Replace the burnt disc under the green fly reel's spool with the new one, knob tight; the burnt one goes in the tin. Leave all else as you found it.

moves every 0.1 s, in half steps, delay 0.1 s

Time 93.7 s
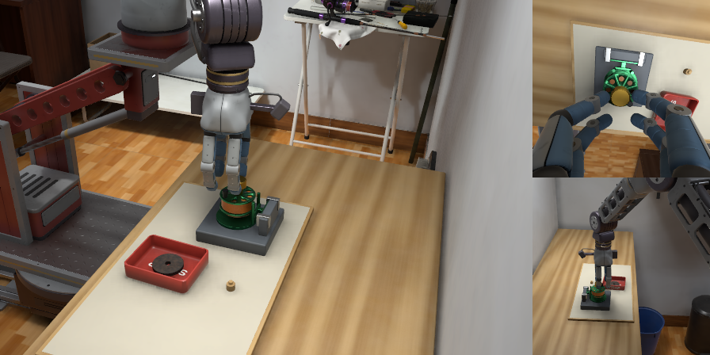C530 R488616439500600500508500400028t518478646i518522647m482521646r482479646e463496511

R507500481500378500500
R510502485500376500500
R513500488500376500500
R514500491500378500500
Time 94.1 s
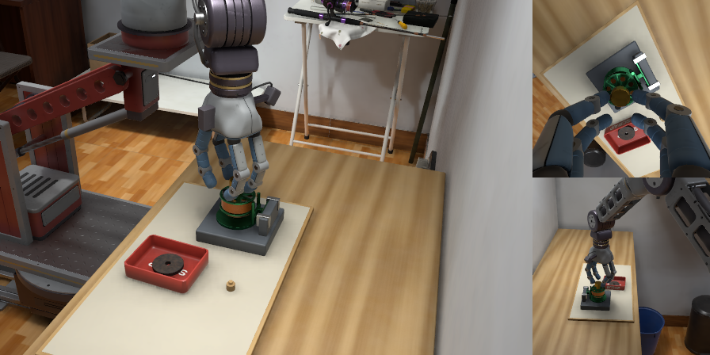C530 R489616436500600500582500443028t518478646i518522647m482521647r482479646e464499509

R517500494500378500500
R518500498500378500500
R519500501500378500500
R517500505500378500500
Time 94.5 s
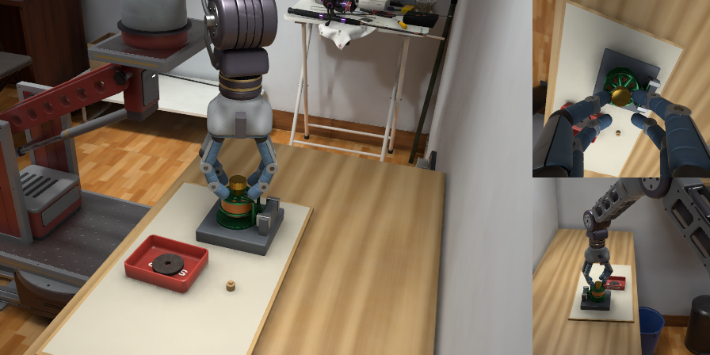C530 R493616435500600500596500528028t518478646i518522647m482521647r482479646e466500509

R515500510500378500500
R512498513500378500500
R511500515500376500500
R508500518500376500500
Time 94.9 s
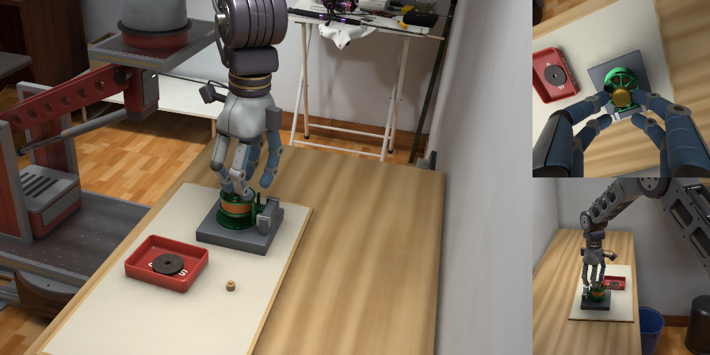C530 R496616437500600500539500592028t518478646i518522647m482521647r482479646e467499510

R503500519500386500500
R500500511500428500500
R499500504500472500500
hold
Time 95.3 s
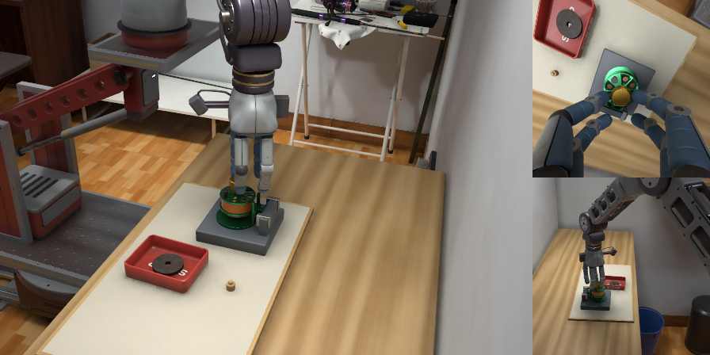C530 R496616440500600500486500599028t518478646i518522647m482521647r482479646e467498511

R500500500
Rt500501500i500498499m500498500r500501500
Rt500505500i500494499m500495500r500504500
R500500500500504500500i500495500
R499500497502512501500t500504500i500499500m500496500r500504500
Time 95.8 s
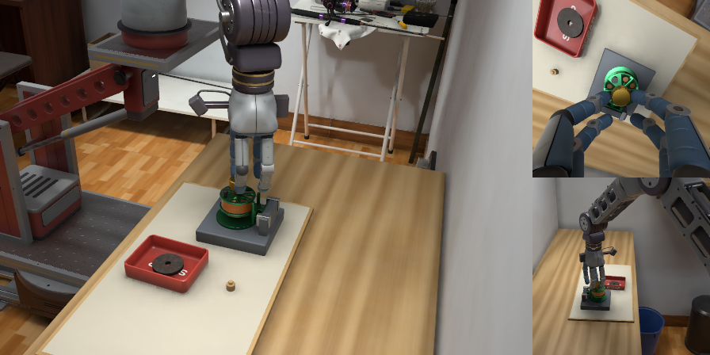C530 R496616440500600500486500599023t518480647i518520647m482518647r482481646e467497511

R500500496502526501500t500502499i500497499m500497499
R499502491500562500500t500507497i500489496m500491496r500508497
R497500486500598500500t500512495i500481493m500484493r500515494
R494500483500618500500t501514495i500480492m500484493r500516493
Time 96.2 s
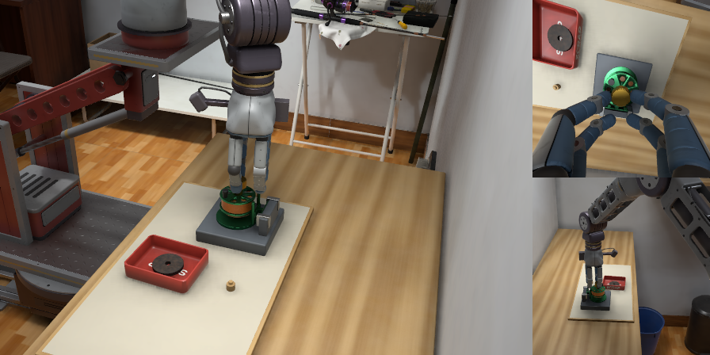C530 R496617438500600500528500596021t518481646i518519646m482510643r482489644e467499510

R489500483500622500500t501515495i500480492m500488495r500512495
R486500486500622500500m500493497
R485500490500624500500
R483500495499624502500
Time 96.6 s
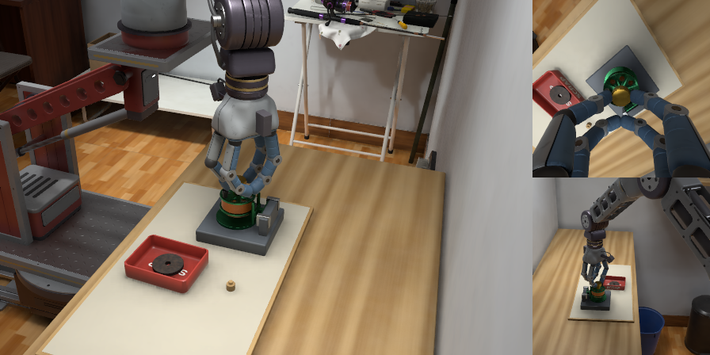C530 R494617435500600500592499539020t519482646i518518646m482505642r482493642e466500509

R481500499499622502500
R481500503500622500500
R483500506500622500500
R486500509500624500500
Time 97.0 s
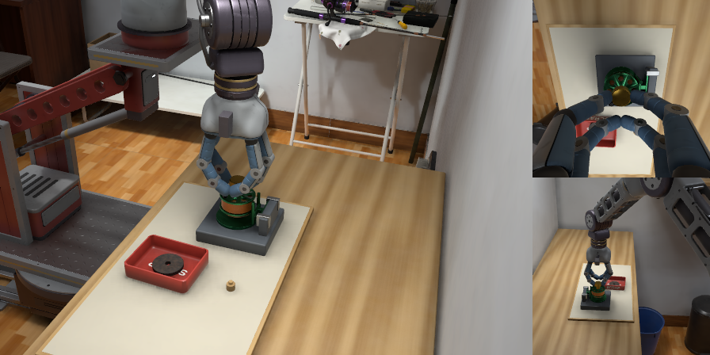C530 R490617435500600500588500453020t519482646i518519646m482505642r482493642e464499509

R489500513500624500500
R492500516500622500500
R493500517500622500500
R497500518500622500500
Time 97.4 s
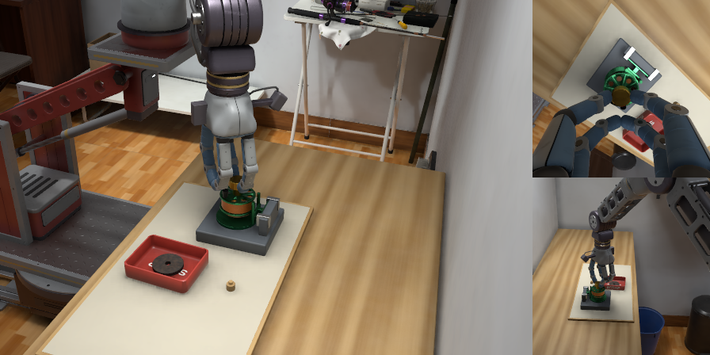C530 R487617438500600500520500402020t519482647i518518646m482505642r482493642e463496510

R503500519500624500500
R508500518500624500500
R511500517500622500500
R515500512500622500500
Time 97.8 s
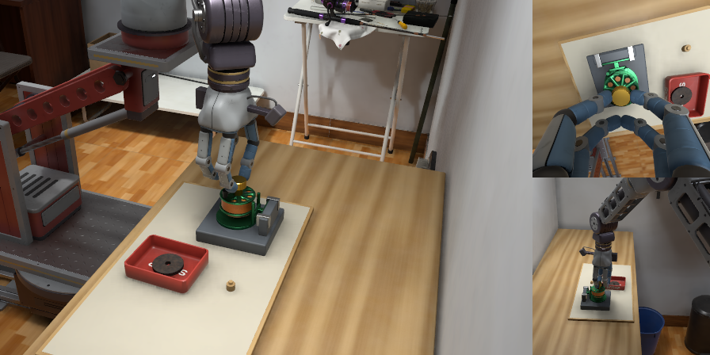C530 R488617442500600500445500417020t519482647i518519646m482505642r482493642e463495512

R516500508502622501500
R517500507502624501500
R518500503499624502500
R519500497499622502500
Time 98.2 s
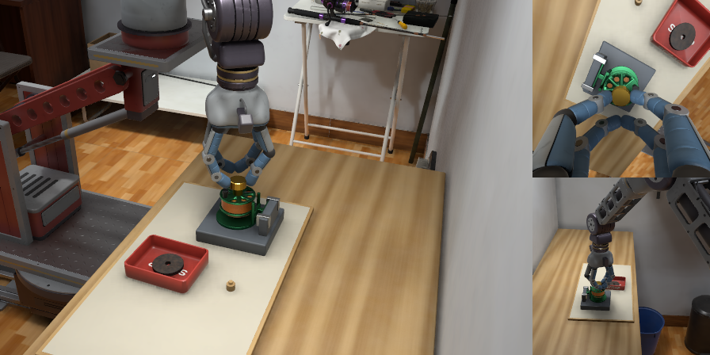C530 R492617444500600500400500501020t519482647i518518646m482505642r482493642e465494513

R517500494500622500500
R517500489500622500500
R513500488500616500500
R507500492499574502500
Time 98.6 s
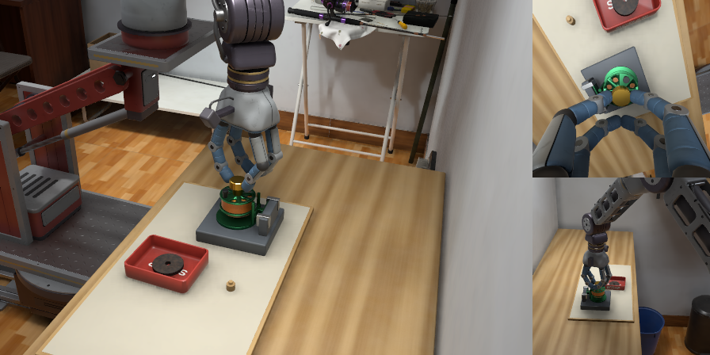C530 R495617442500600500436500577020t519482647i518519646m482505642r482493642e467496512

R501500496500528500500t500514494i501480492
R500500500500504500500i501480492
Ri501480492
Ri501480492
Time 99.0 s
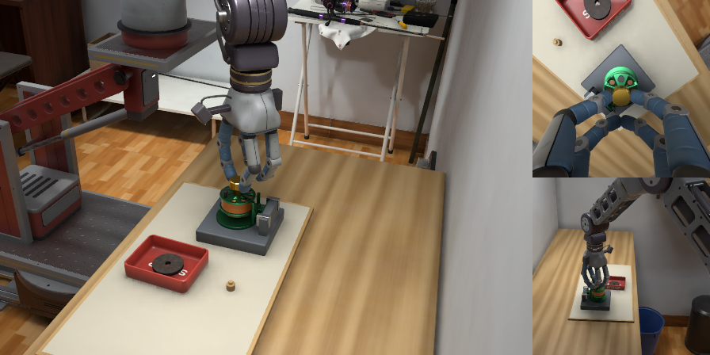C530 R496617442500600500446500584021t518482646i518519646m482505642r482493642e467496512

Rt500511496i501485495m500495498r500505498
Rt500504499i500495499m500498500r500502500
R498500499500498500500t500499500i500501500m500501500r500499500
R497500501500490500500
R497500503500474500500t500499500
R493500508500438500500i500501500m500501500r500499500
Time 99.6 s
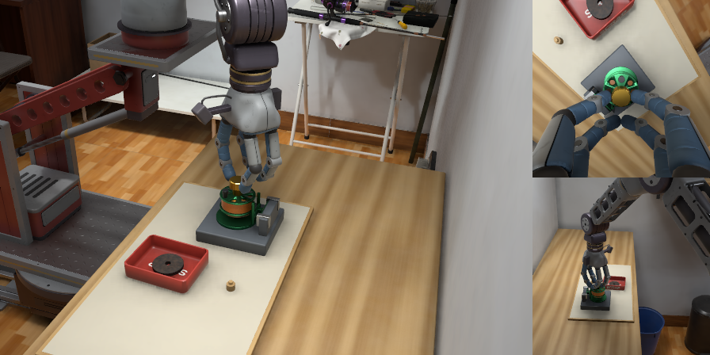C530 R495617442500600500442500581024t518480647i518520647m482507642r482492643e467496512

R487500510500402500500t500498500i500503500m500503500r500497500
R486500509500382500500t500497500
R483500506500378500500t500498499i500501500r500498500
R482500502500380500500m500504501r500496501
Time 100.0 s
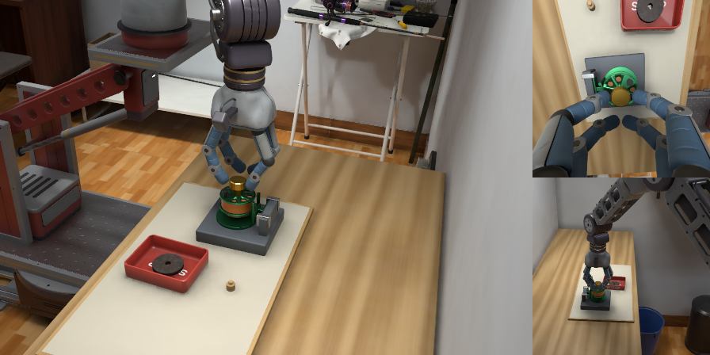C530 R492617444500600500401500513029t518477647i518523647m482509642r482489643e465494513

R482500497500380500500t500501500i500499500m500509503r500493503
R483500493501378498500m500510503r500491503
R485500490501378498500m500509503
R488500487500380500500r500495501
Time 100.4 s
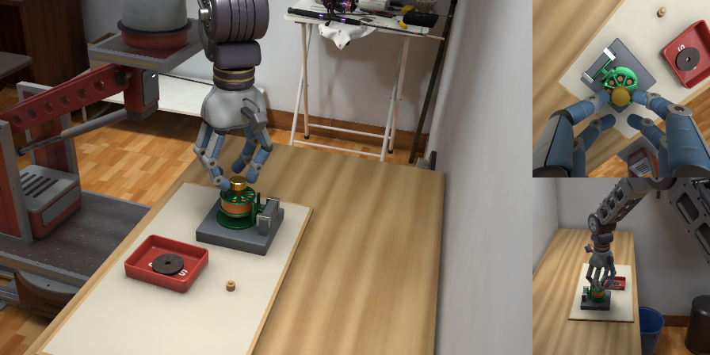C530 R489617443500600500419500441028t518478647i518522647m482517645r482482645e464494513

R491500484500380500500r500497501
R494498483500378500500m500502501
R497500481500378500500
R502500484500378500500
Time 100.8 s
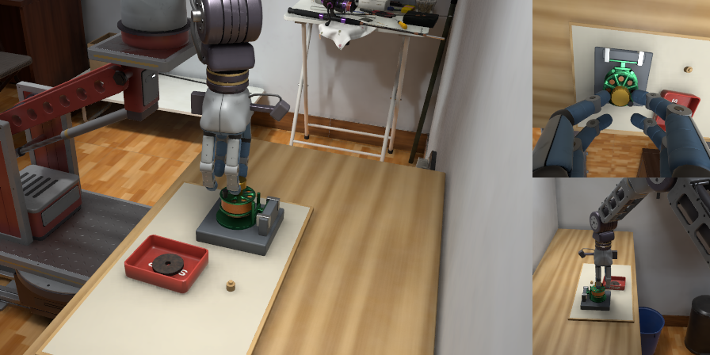C530 R487616439500600500505500400028t518478647i518522647m482521646r482479646e463496511

R505500483500380500500
R510500485500380500500
R512500485500380500500
R514500491501378498500
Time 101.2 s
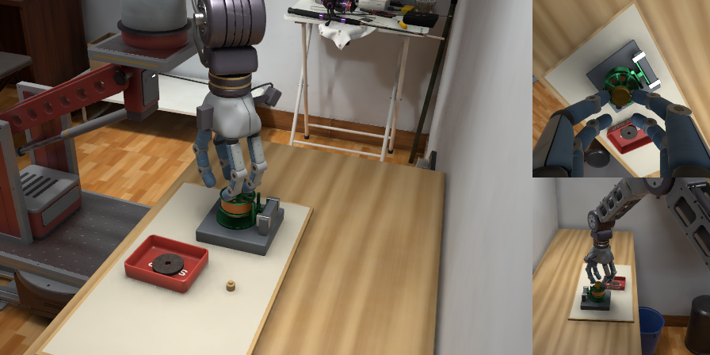C530 R489617436500600500580500439028t518478647i518522647m482522647r482479646e464499509

R517500494501378498500
R519500497500378500500
R520500499500380500500
R517500505500380500500
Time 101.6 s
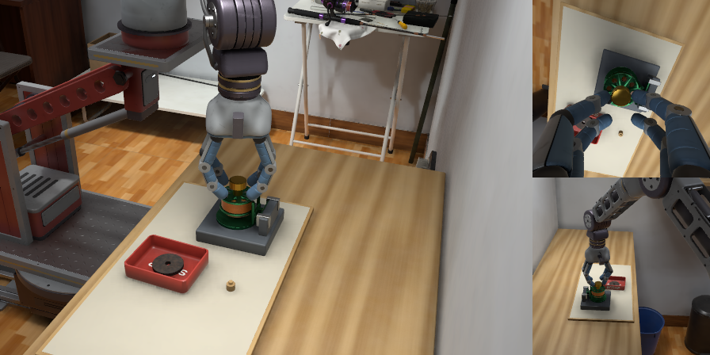C530 R493616435500600500597500523028t518478647i518522647m482522647r482479646e465500509

R515500510500380500500
R512498513500378500500
R510500513501386498500
R507500509501428498500
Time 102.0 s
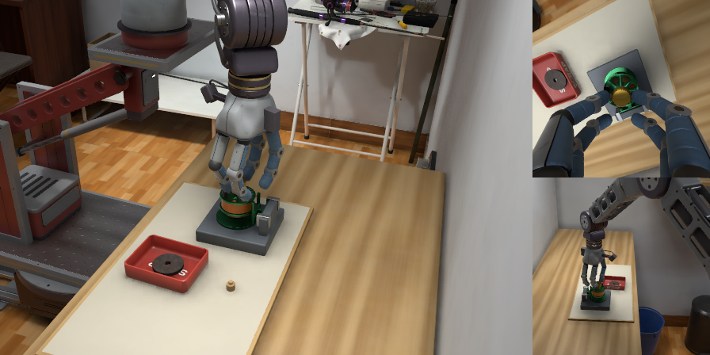C530 R496616437500600500546500589028t518478647i518522647m482522647r482479646e467499510

R503500503500472500500
hold
hold
R500500500500502500500t500502500i500498500m500498500r500501500
R500500500500504500500t500505500i500495500m500495500r500504500
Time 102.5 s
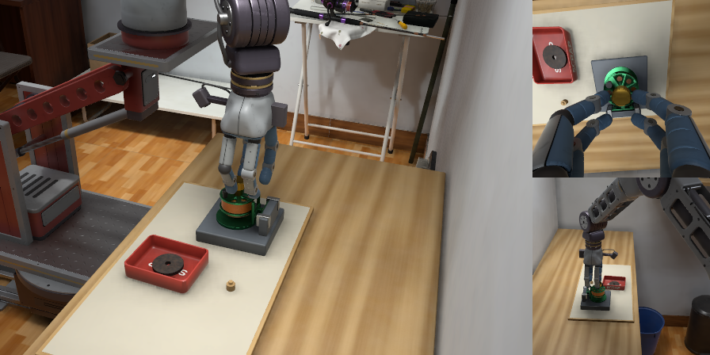C530 R496616438500600500535500594028t518478647i518522647m482522647r482479646e467499510

R501500498500512500500t500505500
R500500496500524500500t500503500i500498500m500495500r500504500
R494502493500556500500t500500499i500500499m500496500r500504500
R491502490500588500500t500512496i500483494m500486495r500514495
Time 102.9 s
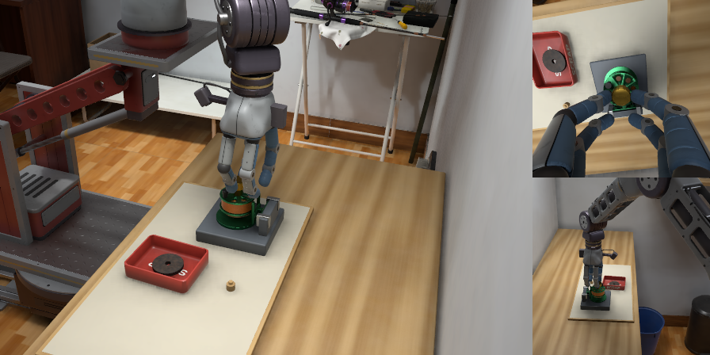C530 R496616437500600500547500588023t518481647i518520647m482516647r482483646e467500510

R489500489500602500500t500523489i500468485m500472485r500527486
R487500490500604500500t500531484i500459476m500465477r500535478
R485498494500606500500i500460477m500474482r500526483
R484498496499606502500t500530484r500526484
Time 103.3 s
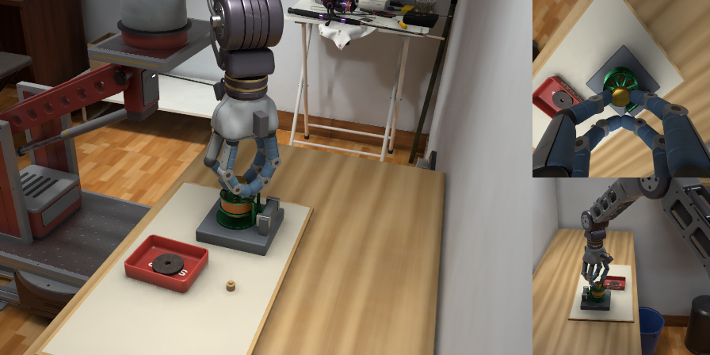C530 R494617435500600500590500543020t518482646i518518646m482505642r482494642e466500509

R485498500499606502500m500475484
R484498502500606500500
R485498505500606500500
R486498508500606500500
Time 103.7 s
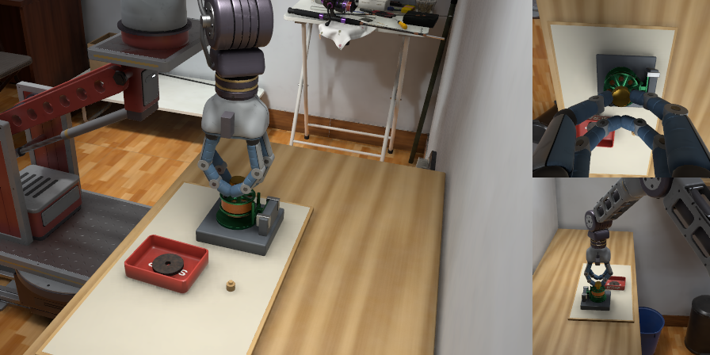C530 R490617435500600500591500459019t518483646i518518646m482505641r482495641e464499509

R489498511500606500500
R491498512500602500500
R494498510500586500500
R496498509500568500500
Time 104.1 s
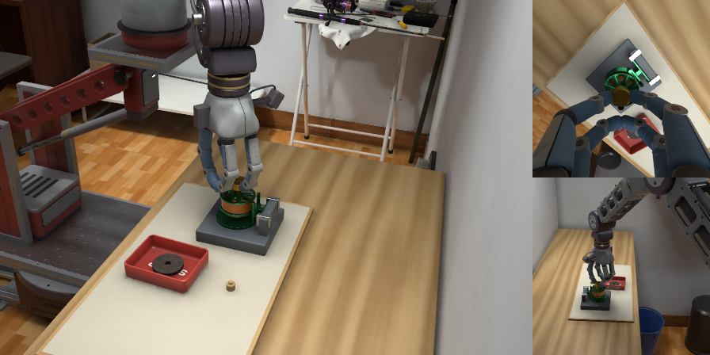C530 R488617437500600500540500408019t518483646i518518646m482505642r482495641e463497510

R499498508500556500500
R499498508500554500500
R499498508500554500500
R502498507500554500500
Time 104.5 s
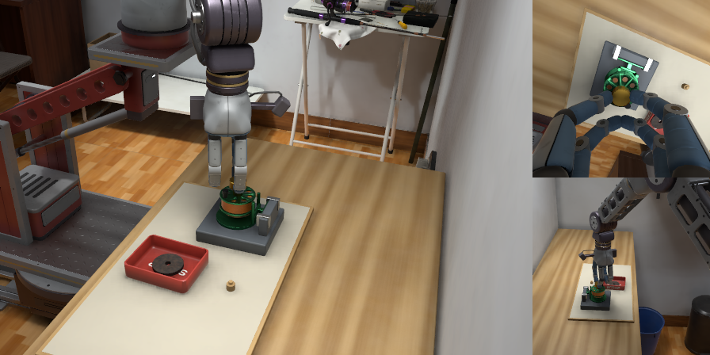C530 R487617439500600500504500400019t518483646i518518646m482505642r482495641e463496511

R502498507500554500500
R502498507500554500500
R503498508500554500500
R503498508500556500500
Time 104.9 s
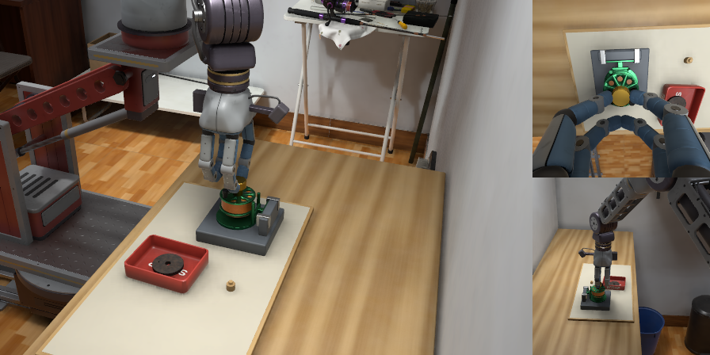C530 R488617441500600500461500408019t518483646i518518646m482505642r482495641e463495512

R504498506500556500500
R504498506500554500500
R506498507500554500500
R507498505500554500500
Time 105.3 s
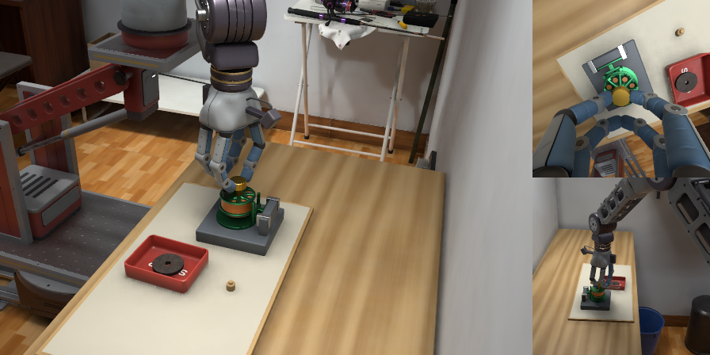C530 R489617442500600500432500427019t518483646i518518646m482505642r482495641e463494512

R507498505500556500500
R507498505500556500500
R507498503500554500500
R507500503500552500500
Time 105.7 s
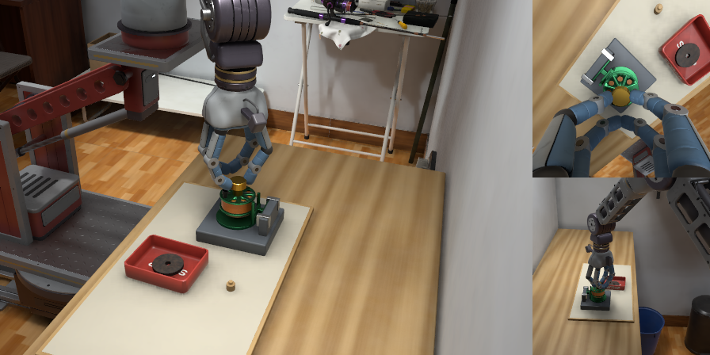C530 R490617443500600500407500463019t517483646i518518646m482505642r482495641e464494513

R506500502498540499500
R504498501498528499500
R502498501500522500500t502529485i499460477r500525484
R502498501500520500500i499460477
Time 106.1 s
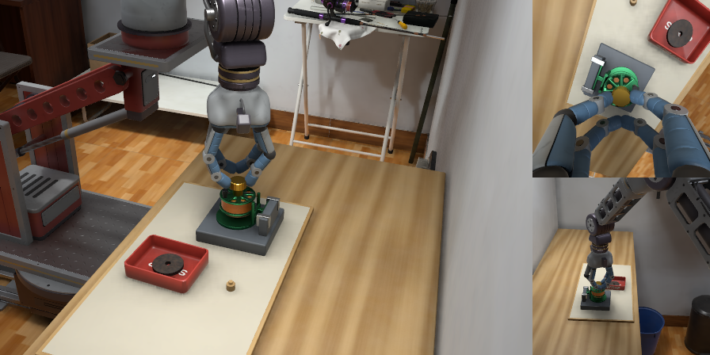C530 R491617443500600500401500487019t517483646i518518646m482505642r482495641e465494513

R502498501500518500500i498460477
R500500500500496500500i498460477
Ri498460477
Ri498460477
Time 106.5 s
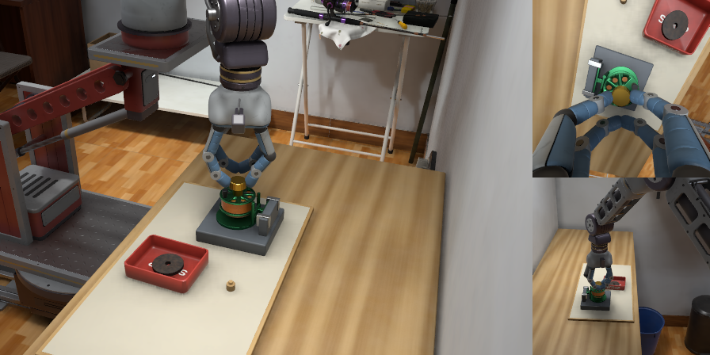C530 R492617444500600500400500492019t518483646i518518646m482505642r482495641e465494513

Ri498460477
Ri498460477
Rt500521491i499470486m500481490r500518490
R500500500500500500500t500506498i500491497m500494498r500506498
Rt500499500i500500501m500499500r500500501
R500500500i500501500m500500499r500499500
R500500500500500500500m500500499
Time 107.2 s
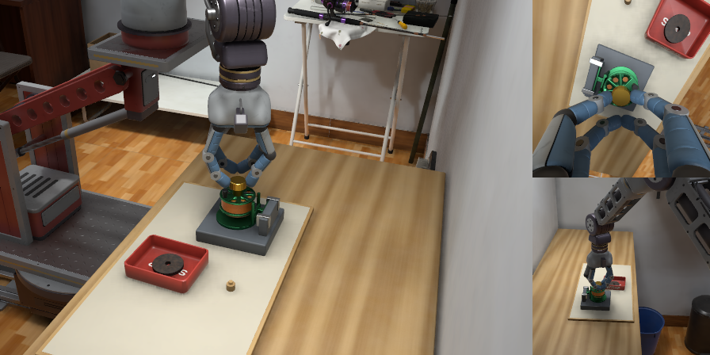C530 R492617444500600500400500491023t518481647i518520647m482506643r482493643e465494513

Rt500500499i500500499m500500499r500500499
R500494500t500497499i500502499m500502499r500498499
R499476502t500492500i500507500m500511502r500489502
R498452506t500489500i500511499m500518503r500483503
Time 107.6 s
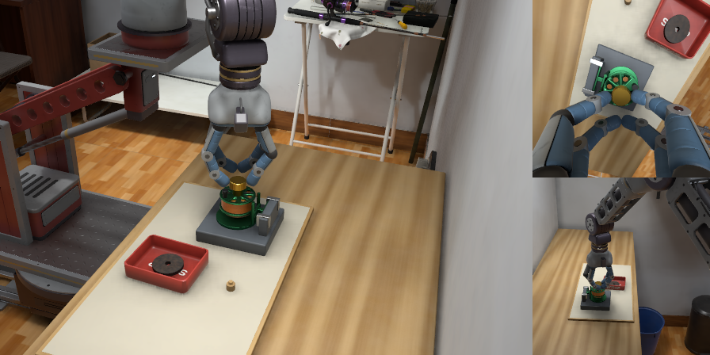C530 R492616444500600500400500491026t518479646i518521646m482508642r482492642e465494513

R495432513t500489501i500512500m500521504r500479504
R492422520t500489500i500512500m500520502r500481502
R488422532t500489501i500511501m500517502r500483502
R484428541t500489500i500511501m500515501r500485501
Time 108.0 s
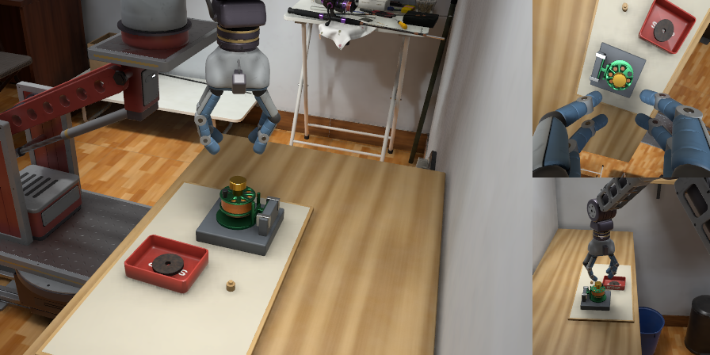C530 R490601447500600500400500491053t518465647i518535646m482530646r482470646e463486519

R482436551t500489500i500512500m500514500r500486500
R481446553t500489500i500512500m500513500r500487500
R484462545t500488500i500512500m500513500r500488500
R488478532t500488500i500512500m500512500r500488500
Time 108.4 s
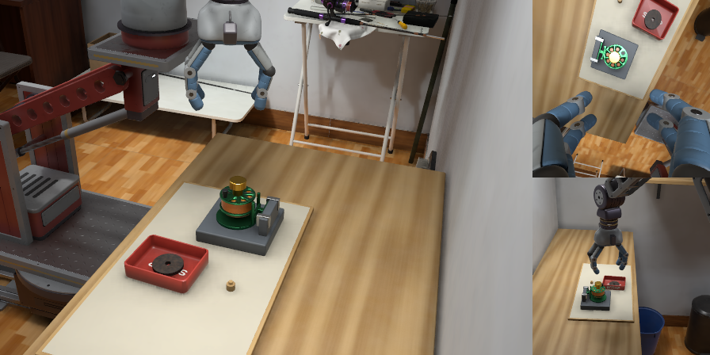C530 R486588458500600499400500491084t518450647i518550647m482548647r482452647e457474533

R494490515t500489500i500512500m500512500r500488500
Rt500489500i500512500m500512500r500488500
Rt500489500i500512500m500512500r500488500
Rt500488500i500511500m500512500r500488500
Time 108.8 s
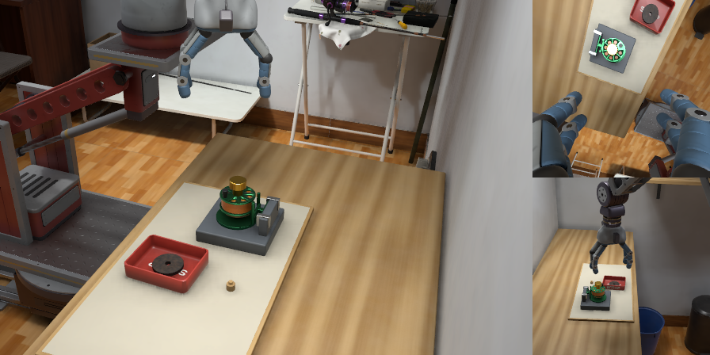C530 R486587460500600500400500491114t518435647i518565647m482563647r482437647e457472535

Rt500491500i500509500m500511500r500489500
hold
Ri500502500m500503500r500497500
hold
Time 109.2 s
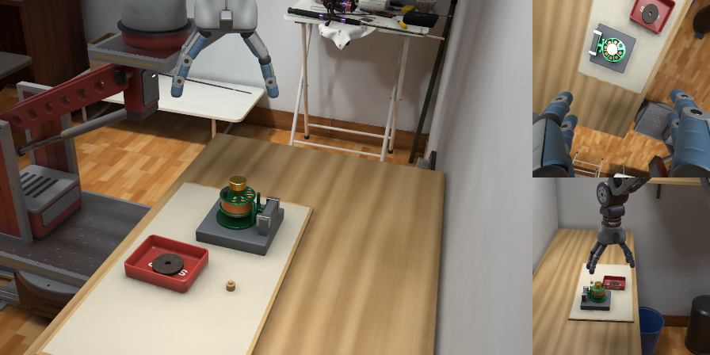C530 R486587460500600500400500491126t518426647i518574647m482574647r482426647e457472535

hold
hold
hold
hold
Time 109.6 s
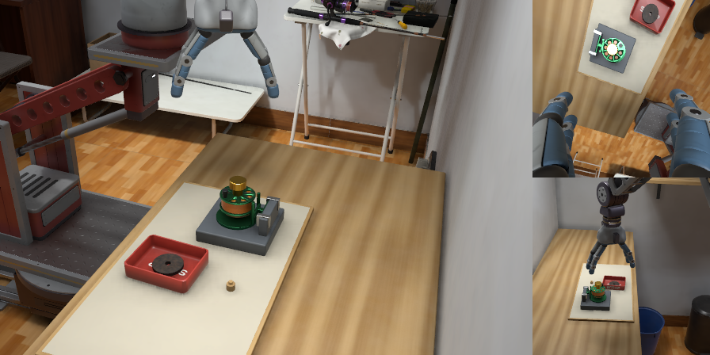C530 R486587460500600500400500491126t518426647i518574647m482574647r482426647e457472535

hold
hold
hold
hold
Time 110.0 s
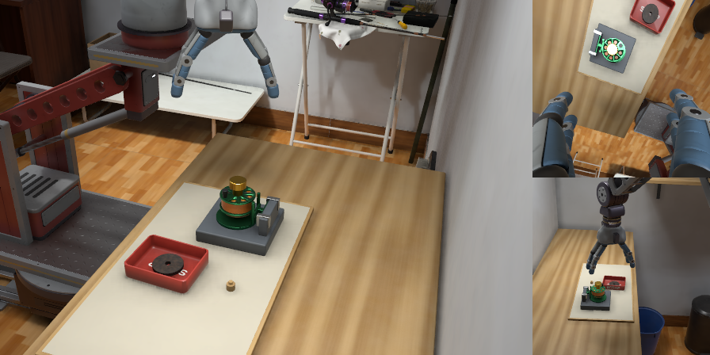C530 R486587460500600500400500491126t518426647i518574647m482574647r482426647e457472535

done
